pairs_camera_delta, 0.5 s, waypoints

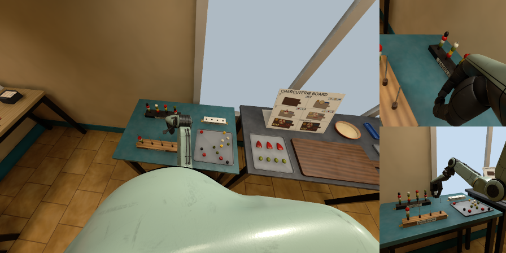R -129 28 919, -12 61 79, -43 -74 51, 3, tips 19 40 148, 21 73 150, 9 52 77, -13 51 68. Base. Camera 927, 0 -56 -83

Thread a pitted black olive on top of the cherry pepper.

position x=-123 y=-9 z=-36 rotation rx=+0.0 ry=-0.4 rz=+0.1 grip=-3 thumb thumb_x=+1 thumb_y=+13 thumb_z=-4 index index_x=+2 index_y=-12 index_z=-4 middle middle_x=+0 middle_y=+2 middle_z=+0 ring ring_x=+0 ring_y=+1 ring_z=-1 | base forward=+0 left=+0 turn_left=+0.0
